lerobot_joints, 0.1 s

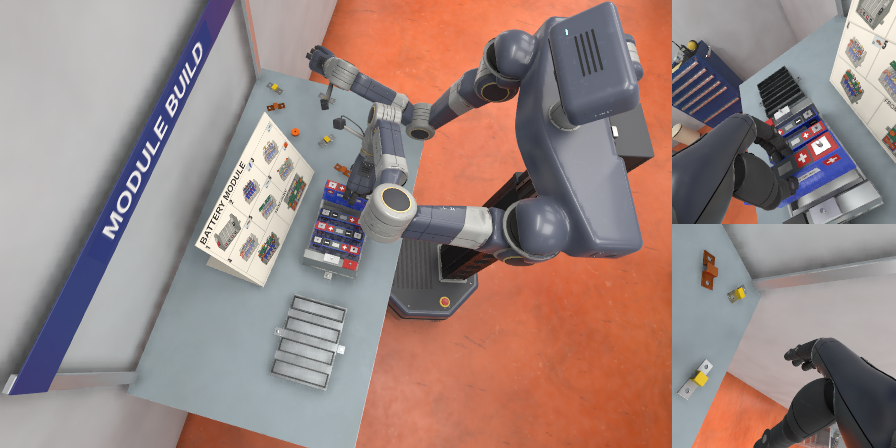R joints 17 29 -8 88 -39 -86 -3, 506 -445 154, -30 -57 -77, 88 -47 0, 96, tips 15 -13 123, 21 106 124, 4 106 125, -13 107 122, -28 104 102. L joints -7 101 -109 86 89 -107 167, 428 10 204, 10 -2 -99, -24 -97 -1, 21, tips 14 -30 124, 23 -66 125, 6 -66 125, -11 -43 56, -22 -41 51. Torso joints 671. Base. Camera 510 481 1244, -4 -33 -94, -100 -3 5
{"right_j1.pos": 16.8, "right_j2.pos": 29.3, "right_j3.pos": -8.0, "right_j4.pos": 88.3, "right_j5.pos": -39.2, "right_j6.pos": -86.2, "right_j7.pos": -3.2, "right_grip.pos": 100, "right_thumb_x.pos": 15.3, "right_thumb_y.pos": -12.5, "right_thumb_z.pos": 122.9, "right_index_x.pos": 21.1, "right_index_y.pos": 105.7, "right_index_z.pos": 124.2, "right_middle_x.pos": 4.0, "right_middle_y.pos": 106.4, "right_middle_z.pos": 125.3, "right_ring_x.pos": -12.5, "right_ring_y.pos": 106.7, "right_ring_z.pos": 121.6, "right_little_x.pos": -28.1, "right_little_y.pos": 104.4, "right_little_z.pos": 102.2, "left_j1.pos": -7.0, "left_j2.pos": 101.2, "left_j3.pos": -109.4, "left_j4.pos": 85.6, "left_j5.pos": 88.8, "left_j6.pos": -106.9, "left_j7.pos": 167.1, "left_grip.pos": 22, "left_thumb_x.pos": 14.1, "left_thumb_y.pos": -29.9, "left_thumb_z.pos": 124.2, "left_index_x.pos": 22.7, "left_index_y.pos": -65.8, "left_index_z.pos": 125.4, "left_middle_x.pos": 5.8, "left_middle_y.pos": -65.8, "left_middle_z.pos": 125.4, "left_ring_x.pos": -10.5, "left_ring_y.pos": -42.7, "left_ring_z.pos": 55.9, "left_little_x.pos": -22.1, "left_little_y.pos": -41.4, "left_little_z.pos": 50.8, "t1.pos": 670.8, "forward.pos": 0.0, "left.pos": 0.0, "turn_left.pos": 0.0}

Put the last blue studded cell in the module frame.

{"right_j1.pos": 16.9, "right_j2.pos": 29.2, "right_j3.pos": -8.0, "right_j4.pos": 88.4, "right_j5.pos": -39.2, "right_j6.pos": -86.1, "right_j7.pos": -3.2, "right_grip.pos": 100, "right_thumb_x.pos": 15.4, "right_thumb_y.pos": -12.6, "right_thumb_z.pos": 122.9, "right_index_x.pos": 21.1, "right_index_y.pos": 105.6, "right_index_z.pos": 124.2, "right_middle_x.pos": 3.9, "right_middle_y.pos": 106.3, "right_middle_z.pos": 125.3, "right_ring_x.pos": -12.6, "right_ring_y.pos": 106.7, "right_ring_z.pos": 121.6, "right_little_x.pos": -28.2, "right_little_y.pos": 104.3, "right_little_z.pos": 102.2, "left_j1.pos": -9.2, "left_j2.pos": 101.4, "left_j3.pos": -115.5, "left_j4.pos": 84.7, "left_j5.pos": 90.7, "left_j6.pos": -101.5, "left_j7.pos": 168.5, "left_grip.pos": 6, "left_thumb_x.pos": 17.5, "left_thumb_y.pos": -61.4, "left_thumb_z.pos": 110.7, "left_index_x.pos": 21.7, "left_index_y.pos": -49.5, "left_index_z.pos": 120.1, "left_middle_x.pos": 5.1, "left_middle_y.pos": -48.5, "left_middle_z.pos": 118.0, "left_ring_x.pos": -10.7, "left_ring_y.pos": -43.0, "left_ring_z.pos": 55.7, "left_little_x.pos": -21.8, "left_little_y.pos": -41.4, "left_little_z.pos": 50.7, "t1.pos": 671.4, "forward.pos": -0.1, "left.pos": 0.1, "turn_left.pos": 0.0}
